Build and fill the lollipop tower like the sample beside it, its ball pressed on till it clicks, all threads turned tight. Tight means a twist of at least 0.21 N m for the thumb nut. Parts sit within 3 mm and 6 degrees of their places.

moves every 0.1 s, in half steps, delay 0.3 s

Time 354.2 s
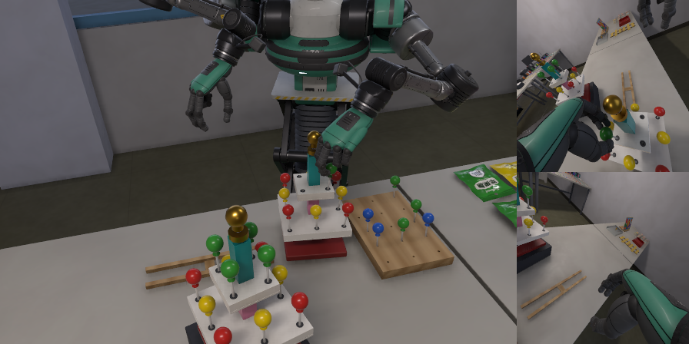C534 R464610468504600494415500448045t515517625i523577625m507577625r490541566l478539559e427550547 L530626441492599512578499562023t515474625i525438626m506434625r490458556l478458551e614610499

L584558498502520501500i500499500r500500503l500500503
L580570505501522498500r500500502
L580570505501522498500r500500502l500500502
L582570506501522498500r500500502
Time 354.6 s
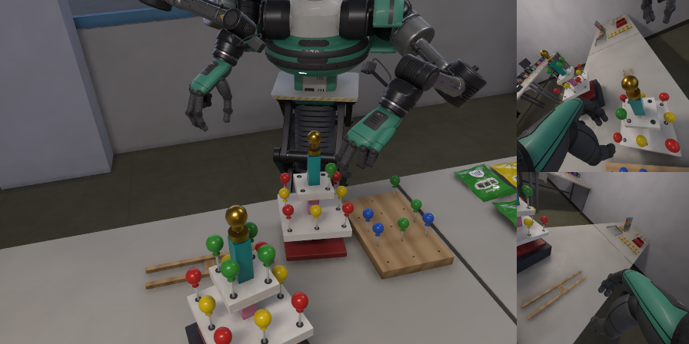C534 R464610468504600494415500448045t515517625i523577625m507577625r490541566l478539559e427550547 L542624436492599512582499558040t515481625i524426625m506426625r490460561l478459554e620608500

L579572507501522498500r500500502
L569572504501518498500r500500502l501501501
L554570502501514498500l501502501
L533560503500510500500l501501501
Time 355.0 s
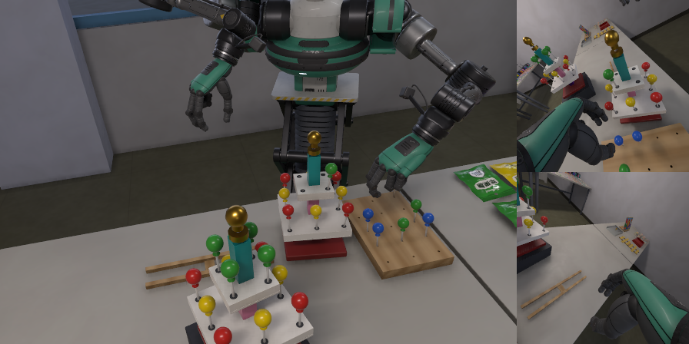C534 R464610468504600494415500448045t515517625i523577625m507577625r490541566l478539559e427550547 L560639437495599514590499544040t515481625i524426625m506426625r490460564l478460558e629612508

L514546501
L503526500
hold
hold
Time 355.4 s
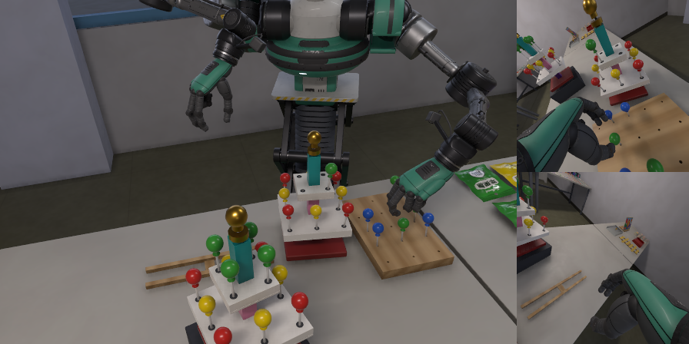C534 R464610468504600494415500448045t515517625i523577625m507577625r490541566l478539559e427550547 L574655438497599515595498532040t515481625i524426625m506426625r490460566l479461559e632615512

hold
L502516501t500494500i500505500m500505500
L502532501499500502500
L502536501t500494500i500505500m500505500
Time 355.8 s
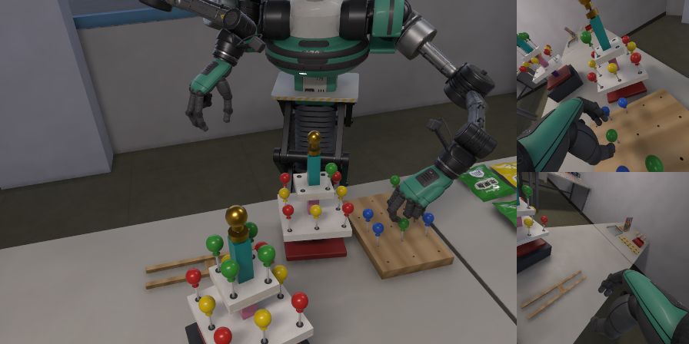C534 R464610468504600494415500448045t515517625i523577625m507577625r490541566l478539559e427550547 L574659438497599515595498531040t515481625i524426625m506426625r490460566l479461559e632616512

L502528501t500494500i500505500m500505500
L500514500t500494500i500505500m500505500
L500504500t500495500i500505500m500505500
Li500506500m500506500
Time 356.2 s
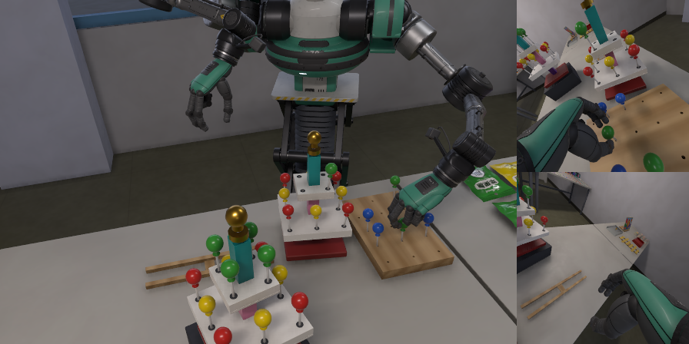C534 R464610468504600494415500448045t515517625i523577625m507577625r490541566l478539559e427550547 L575666438497599514595499531028t515474625i524431625m506431625r490460566l479461559e631618513

Lt500498499i500502499m500501499
Lt500491498i499503499m500502499
L500496500t501485496i499504499m500504498r500500497l500500497
L500478500t501483495i499507498m500506498
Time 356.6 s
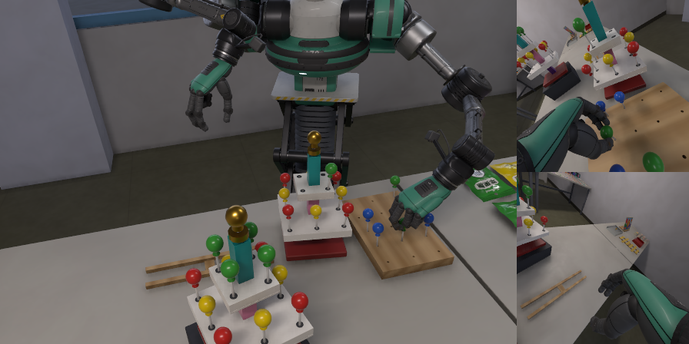C534 R464610468504600494415500448045t515517625i523577625m507577625r490541566l478539559e427550547 L575667438497599514595499531020t515471625i524436626m506436626r490460566l479461559e631619513

L499456502i499508497m500507497r500500497l501500497
L496432502i498509497m499508497r500500497l501499498
L492418497l501499498
L471422479500510500500r500500497l500500498
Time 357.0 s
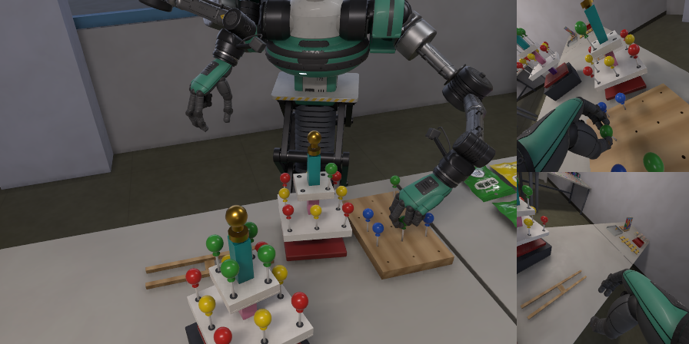C534 R464610468504600494415500448045t515517625i523577625m507577625r490541566l478539559e427550547 L575664438497599514595499531018t515468625i524436626m506436626r490460563l479461557e631618513

L441434461500518500500l500500498
L422444453502524501500r500499497l500500498
L416450454502526501500
L411450465500528500500r500499498l500499498
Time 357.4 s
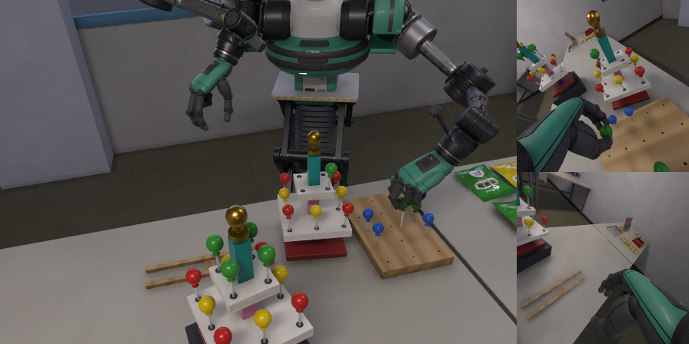C534 R464610468504600494415500448045t515517625i523577625m507577625r490541566l478539559e427550547 L570648435497599514596499527017t515469625i524436625m505436625r490460560l479460554e630614509

L409446476500530500500
L409444492500530500500
L408444506500530500500r499499499l500499499
L411448522500528500500
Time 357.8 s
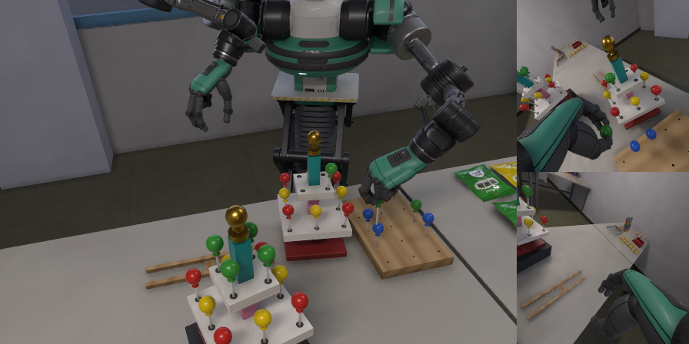C534 R464610467504600494415500448045t515517625i523577625m507577625r490541566l478539559e427550547 L552637426499599516600500506017t515469625i524436625m505436625r490459557l478459552e608605495

L414448534500528500500
L420450546500528500500r500498499
L424456554500526500500
L435476553502520501500e476496504
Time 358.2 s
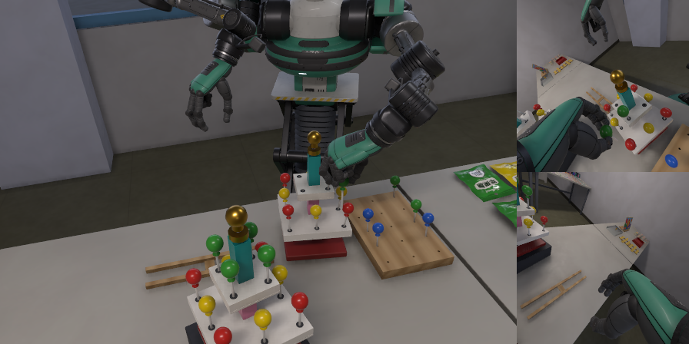C534 R464610468504600494415500448045t515517625i523577625m507577625r490541566l478539559e427550547 L532625429503599516599500484017t515469625i524436625m505436625r490458556l478458551e586592489

L451496545502516501500
L474518526502510501500
L493530509
L500522500
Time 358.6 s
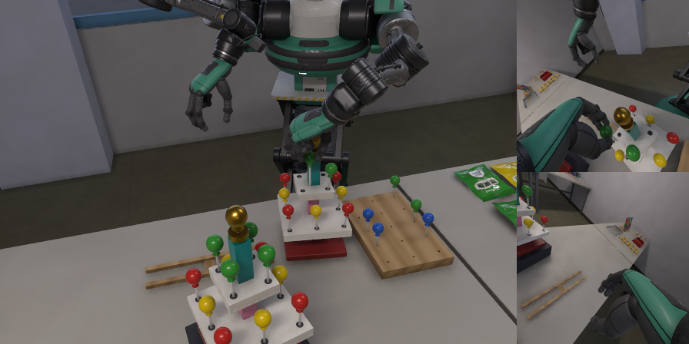C534 R464610468504600494415500448045t515517625i523577625m507577625r490541566l478539559e427550547 L516618440506599515594500466017t515469625i524436625m505436625r490457555l478458550e577588490

hold
hold
hold
L500500500
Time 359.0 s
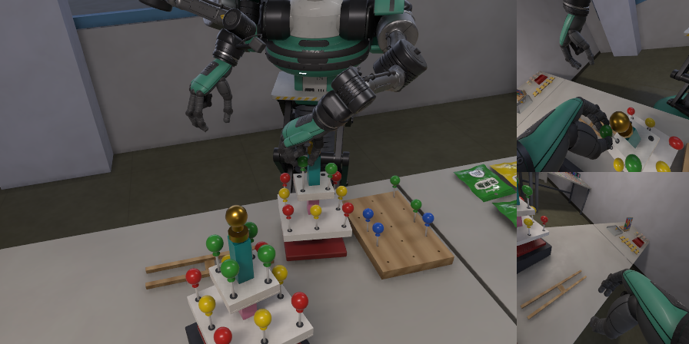C534 R464610468504600494415500448045t515517625i523577625m507577625r490541566l478539559e427550547 L514622442506599516593500463017t515469625i524436625m505436625r490457555l478458550e576591490

L498504499
L498510499
L500512500
L502508501
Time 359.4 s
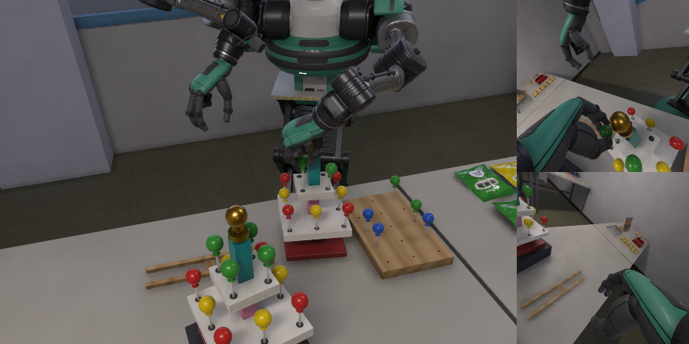C534 R464610468504600494415500448045t515517625i523577625m507577625r490541566l478539559e427550547 L514622442506599516593500464017t515469625i524436625m505436625r490457555l478458550e576591490

hold
hold
hold
L502506501t500486496i499508498
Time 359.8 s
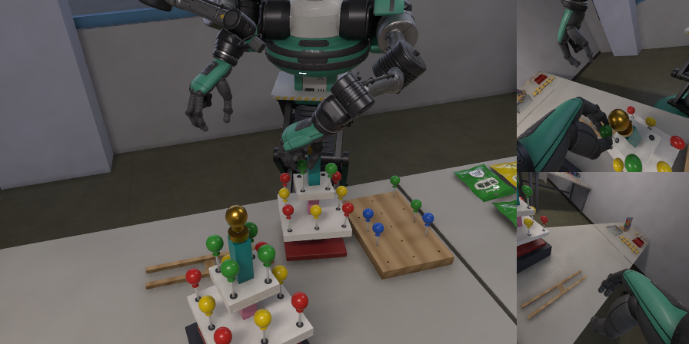C534 R464610468504600494415500448045t515517625i523577625m507577625r490541566l478539559e427550547 L514624442506599516593500464017t515469625i524436625m505436625r490457555l478458550e576592491

L502514501t500489497i499507499m501506498
L502514504t500490497i499506499m501505498
L503510505t500491497
Lt500491498m500504499
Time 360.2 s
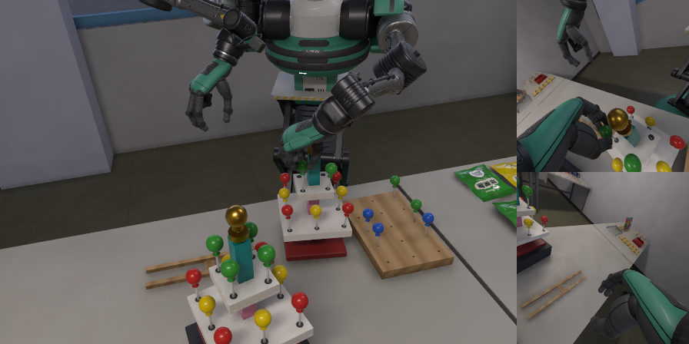C534 R464610468504600494415500448045t515517625i523577625m507577625r490541566l478539559e427550547 L514625442506599516593500464017t515469625i524436625m505436625r490457555l478458550e576592491

Lt500491498i499505499r500500501l500500501
Lt501491498i499504499r500501501
Lt501492498r500501501l501501501
L502500501t501494499i500503499m500503499
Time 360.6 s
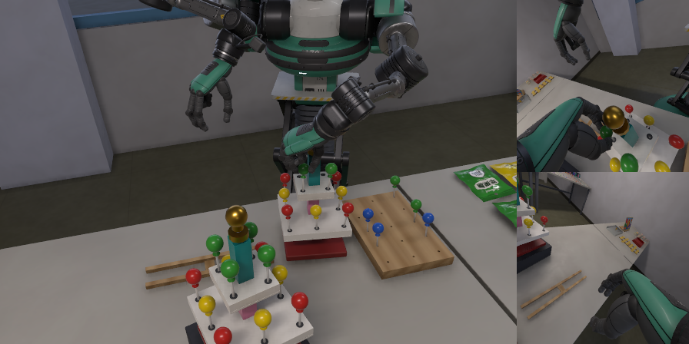C534 R464610468504600494415500448045t515517625i523577625m507577625r490541566l478539559e427550547 L514627442506599516593500464018t514470625i524436626m506436625r490457556l478458551e578594491

Lt500498500i500501500m500501500r500499500l500499500
L502500501499498502500t500501500i500499500m500499500r500499499l499499499
L500500500m500498500
L500496500500502500500t500502500i500498500m500498500
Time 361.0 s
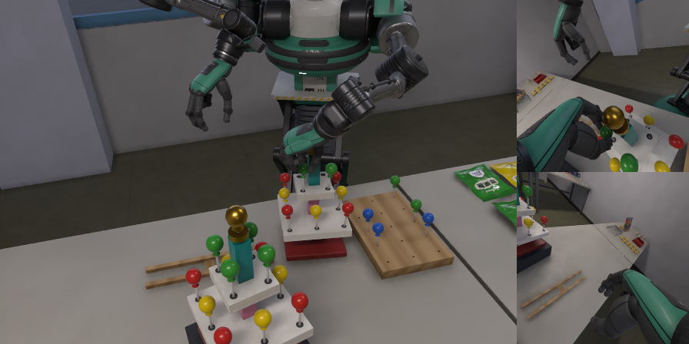C534 R464610468504600494415500448045t515517625i523577625m507577625r490541566l478539559e427550547 L515627442506599516593500464019t514470625i524436626m506436626r490458557l478459552e578595491

L500478500t500502500i500497500m500497500
L504460498498500499500t500505500i500495500m500495500r500501502l501500501
L529456490493500502500t500509500i500491500m500491500l501503503
L557464479486502504500t501507499i500493499m500494499r500502506l501502506e557492492
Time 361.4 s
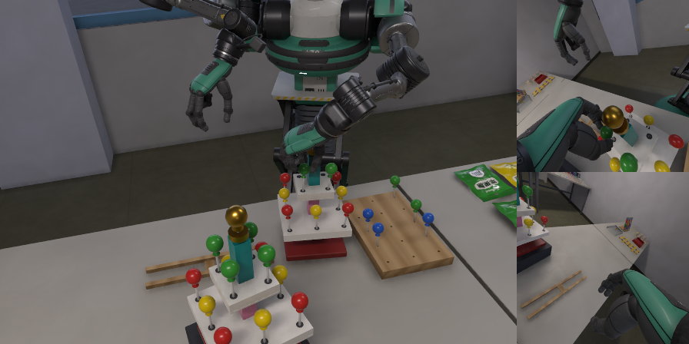C534 R464610468504600494415500448045t515517625i523577625m507577625r490541566l478539559e427550547 L515627442505599515593501464022t514472625i524434626m506434626r490457556l477458551e578595491

L581478472481504508500i500497499r500501503l500501503e582500493
L593492469478504508500m500499500r500503504l500500502e588512501
L597504475477504510500r500502503l500500502
L599512482475504509500r500501503
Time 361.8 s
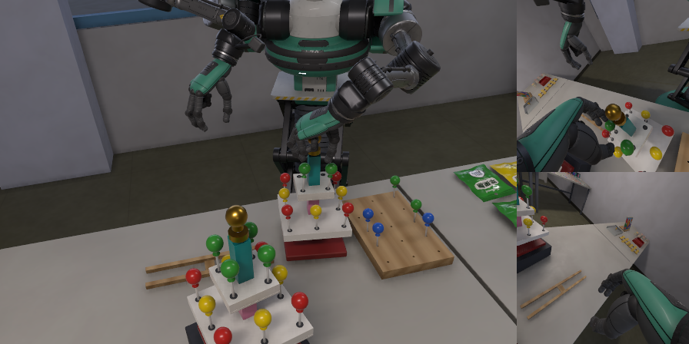C534 R463610468504600494415500448045t515517625i523577625m507577625r490541566l478539559e427550547 L521619440504599510593500463038t514480625i524426626m506426625r490458559l478460554e584592489

L600520493475504509500
L597528503475504509500r500499502l501501502
L593538515477504510500r500499502l501501502
L588544524477504510500
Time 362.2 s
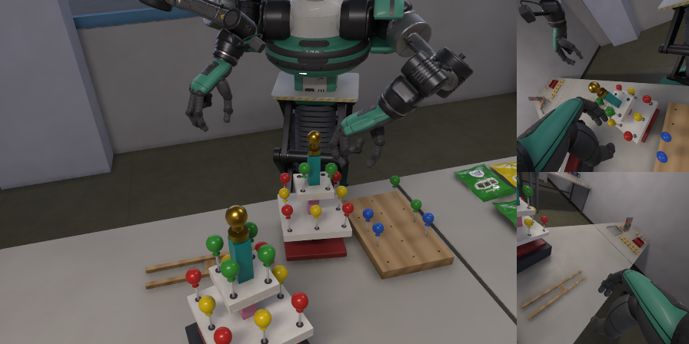C534 R464610468504600494415500448045t515517625i523577625m507577625r490541566l478539559e427550547 L544619433496599489592499460040t515481624i524426625m506425625r490461564l478460557e604597491

L582552535478504508500
L575556544480504509500
L567560551483502509500
L562564554483502509500
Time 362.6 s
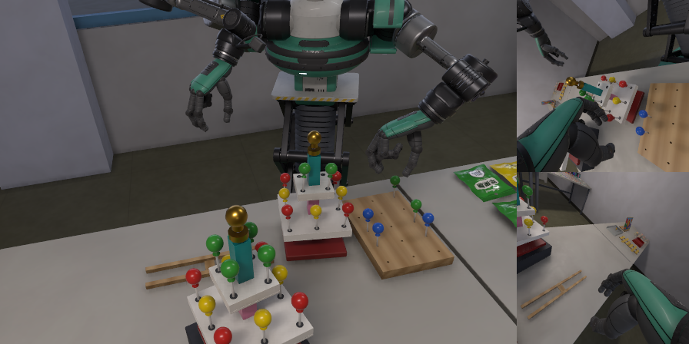C534 R464610468504600494415500448045t515517625i523577625m507577625r490541566l478539559e427550547 L562627435490596472591498458040t515481624i524426625m506425625r490460566l479461559e626606503

L558566556484504508500
L556564555485504506500
L547566547488502506500
L535566536491502505500
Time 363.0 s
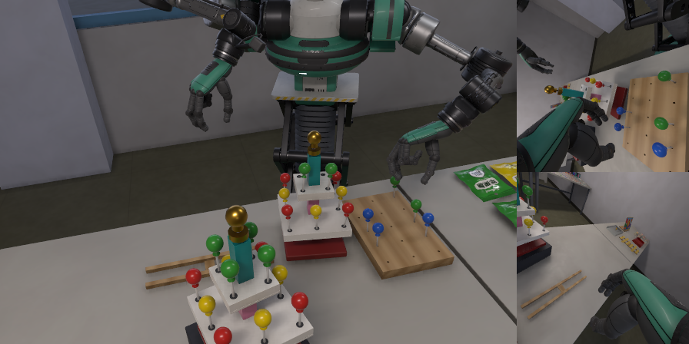C534 R464610468504600494415500448045t515517625i523577625m507577625r490541566l478539559e427550547 L578641447483588457590497457040t515481624i524426625m506425625r490460566l479461559e646609522

L522558520495502503500
L509544507
L502526501
hold
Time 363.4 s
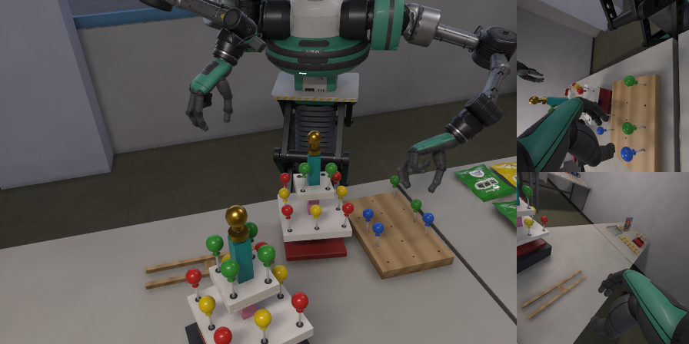C534 R464610468504600494415500448045t515517625i523577625m507577625r490541566l478539559e427550547 L587655455478583449589496455040t515481624i524426625m506425625r490460566l479461559e657600537

hold
hold
L502516501t500496500i500504500m500505500
L503534500500500503500
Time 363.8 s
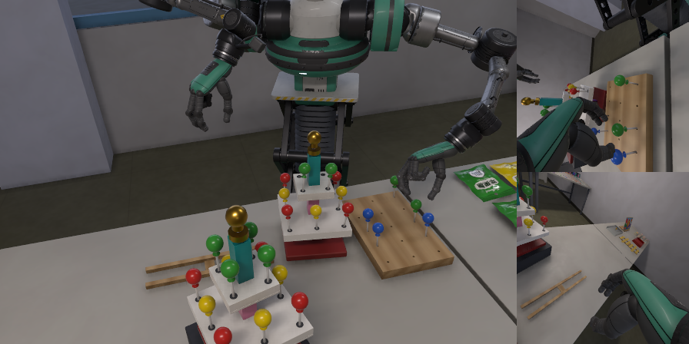C534 R464610468504600494415500448045t515517625i523577625m507577625r490541566l478539559e427550547 L588660456478583449589496455040t515481624i524426625m506425625r490460566l479461559e657601539

L501536498t500496500i500504500m500505500
L500526500502500501500t500496500i500504500m500505500
L499514502i500504500m500505500
Lt500497500i500504500m500505500
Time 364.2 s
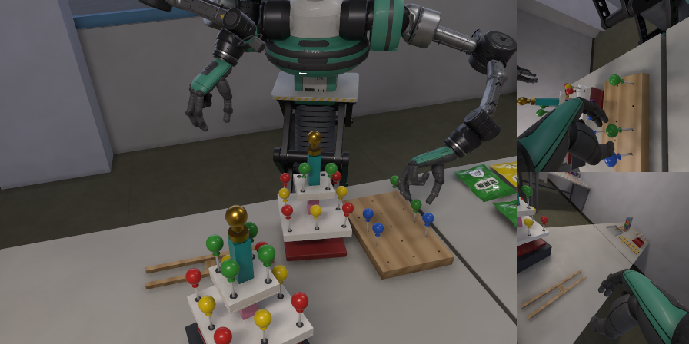C534 R464610468504600494415500448045t515517625i523577625m507577625r490541566l478539559e427550547 L588664456477583449589497455033t515477624i524429625m506430625r490460566l479461559e656603539

Lt500497500i500504500m500505500
Lt500496500i500504500m500505500
Lt500496500i500504500m500505500
Lt500501500i500502500m500501500
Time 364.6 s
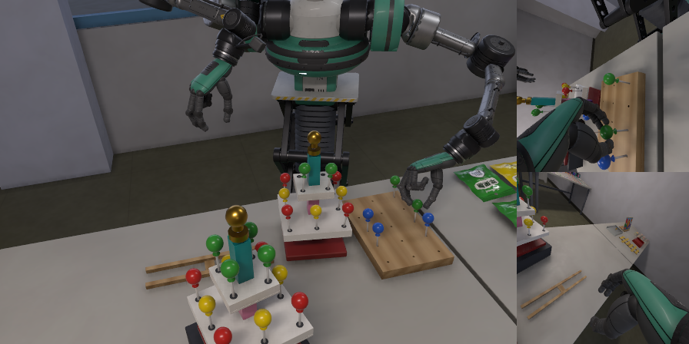C534 R464610468504600494415500448045t515517625i523577625m507577625r490541566l478539559e427550547 L588667456477583450589498455024t515474624i524434625m506436625r490460566l479461559e655606539

Lt500495499m500503499r500500499
L500496500t501488497i499503499m500505497r500500497l500500498
L500478500t501484496i499505498m499506497l501500497
L500454500i499506498m499506497r500500497
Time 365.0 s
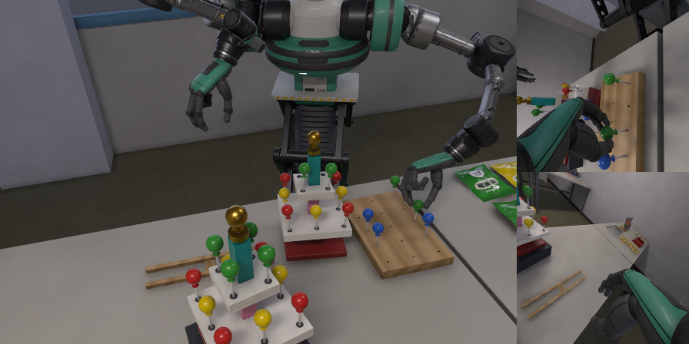C534 R464610468504600494415500448045t515517625i523577625m507577625r490541566l478539559e427550547 L588667456477583450589498455021t515474625i524437625m506439626r490460566l479461559e655606539

L497430500t501485496i499507498m500508497r500500497l501499497
L489416501t501486496r500500497
L461418504500504500500r500500497l500500498
L432428505500506500500r500500497l500500498
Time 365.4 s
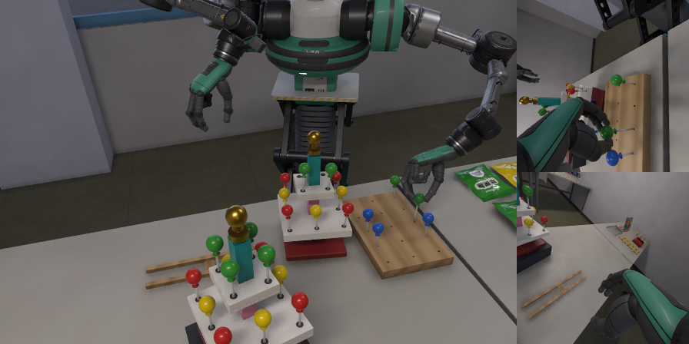C534 R464610468504600494415500448045t515517625i523577625m507577625r490541566l478539559e427550547 L588660456477583450589498455018t515471624i524437625m506439625r490460563l479461556e656603539

L413436503502508501500
L406440502500508503500i498507498r500499498l500499498
L406442502500508503500e457536445
L407442505502508501500
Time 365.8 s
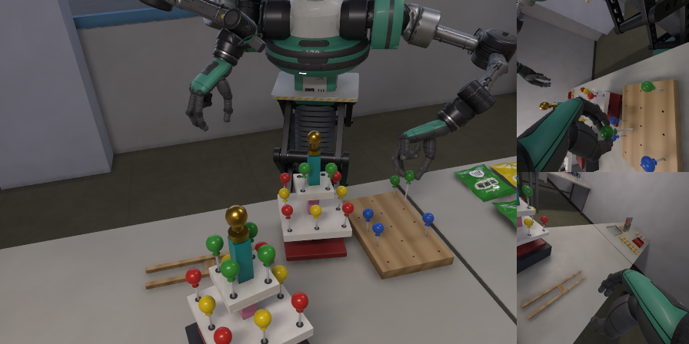C534 R464610468504600494415500448045t515517625i523577625m507577625r490541566l478539559e427550547 L578643457476583450588497453018t515471624i524437625m507439625r491460559l479460553e656601536

L407442505500508500500r499499499l500499499
L407444505499508502500
L407442505500508503500
L408446503502506501500m499507497r500499499
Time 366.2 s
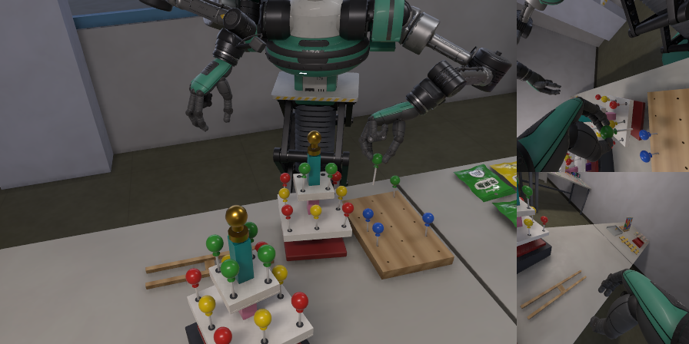C534 R464610468504600494415500448045t515517625i523577625m507577625r490541566l478539559e427550547 L557630457472583453585499447018t515471624i524437625m507439625r491459557l479459552e646609524

L418464504500506500500
L433486503499506502500
L462510503
L488526503
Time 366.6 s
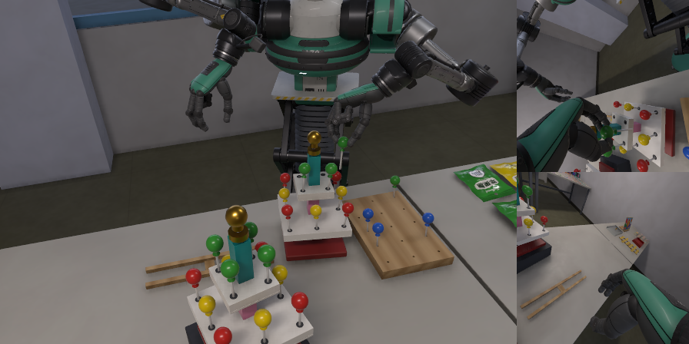C534 R464610468504600494415500448045t515517625i523577625m507577625r490541566l478539559e427550547 L537619458469584455582499443018t515471624i524437625m506439625r490458556l478458551e631612510

L500522500
hold
hold
hold
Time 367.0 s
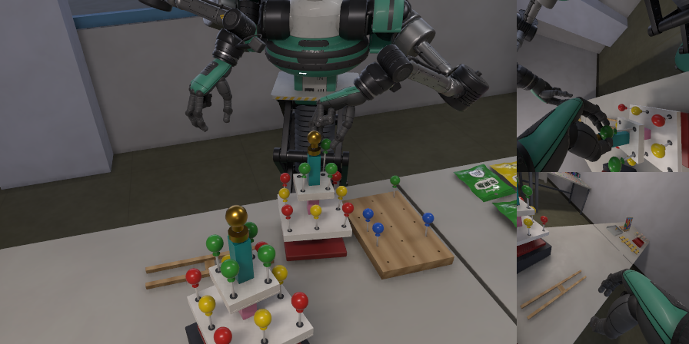C534 R464610468504600494415500448045t515517625i523577625m507577625r490541566l478539559e427550547 L529622458468583455581500441018t515471624i524437625m506439625r490458556l478458551e625614506

L500500503496500502500
L500500503490500503500
L500500500489500501500
L499498502490500503500
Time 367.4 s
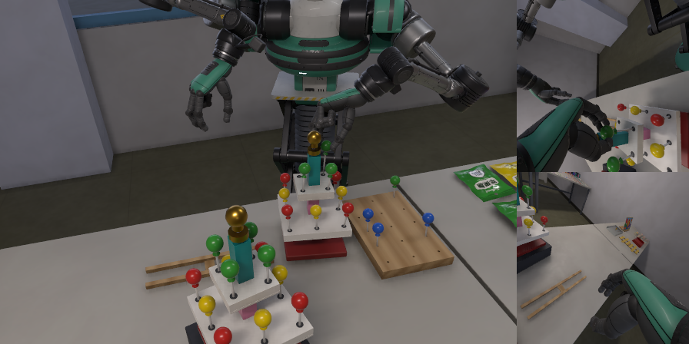C534 R464610468504600494415500448045t515517625i523577625m507577625r490541566l478539559e427550547 L529622458467583455581500441018t515471624i524437625m506439625r490458556l478458551e625615506

L499500502490500503500
L499500502488500503500
L499500502488500503500
L500500500490500503500
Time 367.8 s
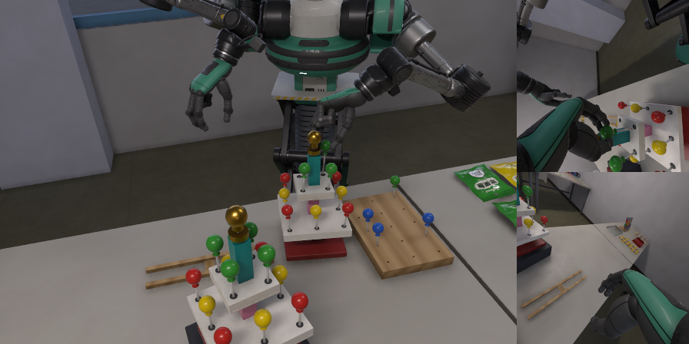C534 R464610468504600494415500448045t515517625i523577625m507577625r490541566l478539559e427550547 L529622458466579449581497441018t515471624i524437625m506439625r490458556l478458551e626615508

L499502502490500503500
L499502502488500503500
L499500502489500501500
L499500502490500503500
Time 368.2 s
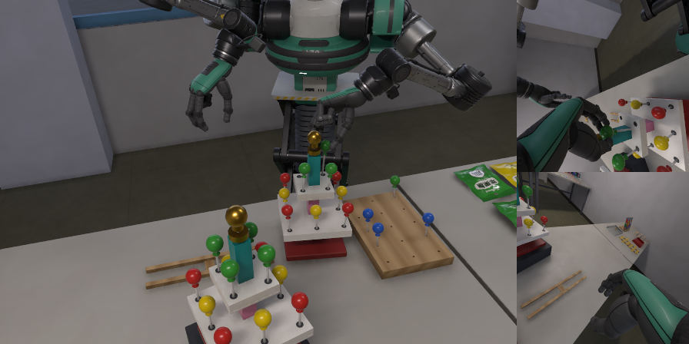C534 R464610468504600494415500448045t515517625i523577625m507577625r490541566l478539559e427550547 L529622458465574443581493442018t515471624i524437625m506439625r490458556l478458551e628616509

hold
hold
hold
L500500500496500502500
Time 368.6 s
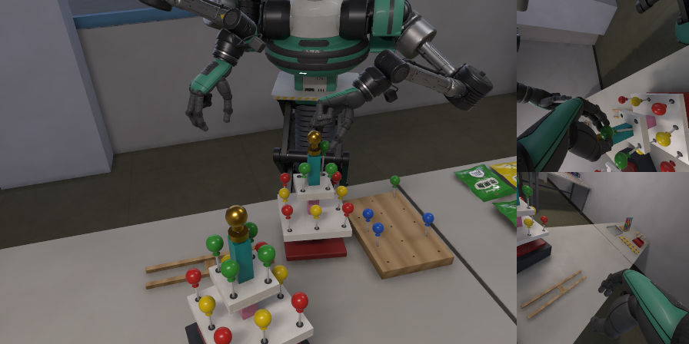C534 R464610468504600494415500448045t515517625i523577625m507577625r490541566l478539559e427550547 L529622458464568436581490443018t515471624i524437625m506439625r490458556l478458551e630617511

L500500500492500504500
L500502503489500504500
L500502503488500503500
L502500501489500504500
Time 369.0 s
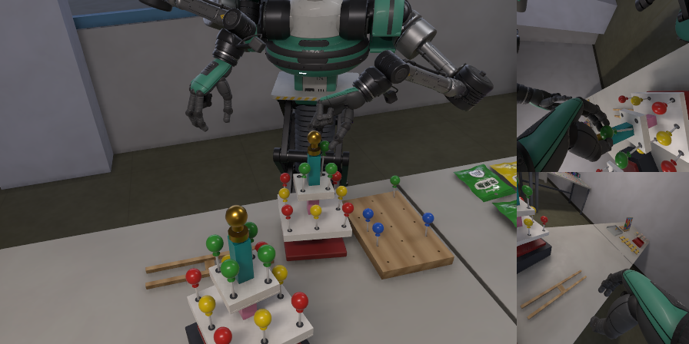C534 R464610468504600494415500448045t515517625i523577625m507577625r490541566l478539559e427550547 L529622458463566435581489443018t515471624i524437625m506439625r490458556l478458551e631617512

L502502501489500504500
L499502502488500506500
L499502502489500504500
L502500501489500504500
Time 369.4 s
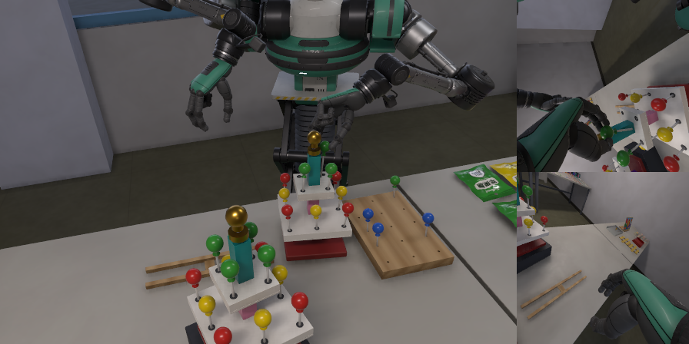C534 R464610468504600494415500448045t515517625i523577625m507577625r490541566l478539559e427550547 L529622458461560430582487444018t515471624i524437625m506439625r490458556l478458551e633618514

L502502501489500504500t500486496r500499500
L500502503489500504500
L500502503489500504500
L500502500489500504500
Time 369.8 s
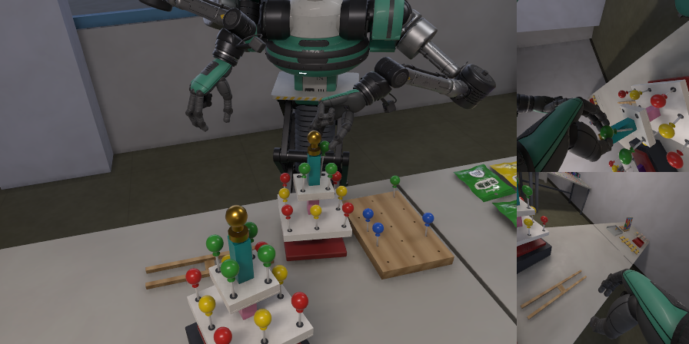C534 R464610468504600494415500448045t515517625i523577625m507577625r490541566l478539559e427550547 L529622458459552425582485445018t515471624i524437625m506439625r490458556l478458551e635618517

L500502500489500504500
hold
hold
hold
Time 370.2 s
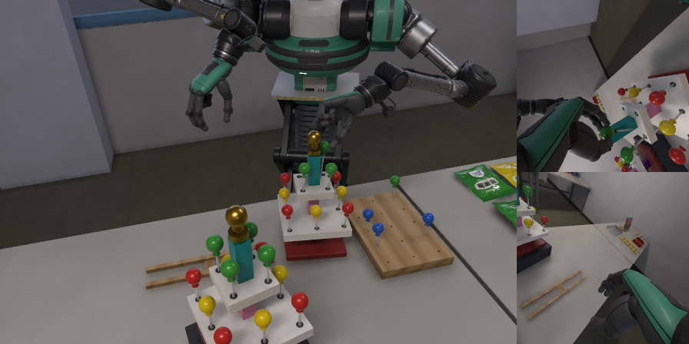C534 R464610468504600494415500448045t515517625i523577625m507577625r490541566l478539559e427550547 L529623458458544421583483447018t515471624i524437625m506439625r490457556l478458551e637619520

hold
L500500500496500502500
L500500500491500505500
L500500503489500507500
L500500503491500505500
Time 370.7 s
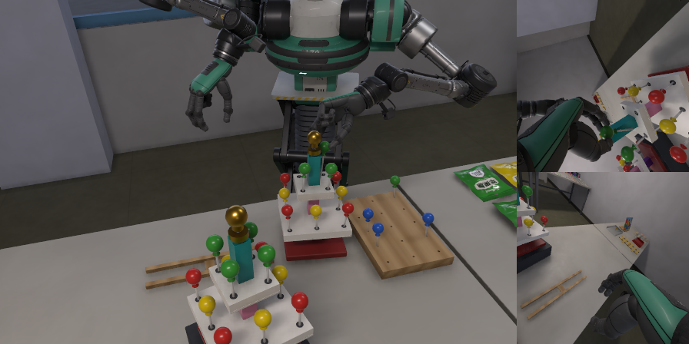C534 R464610468504600494415500448045t515517625i523577625m507577625r490541566l478539559e427550547 L529623458458542420583482447018t515471624i524437625m506439625r490457556l478458551e638619521

L500502500491500505500
L500502500491500505500
L500502503491500505500
L500502503489500507500
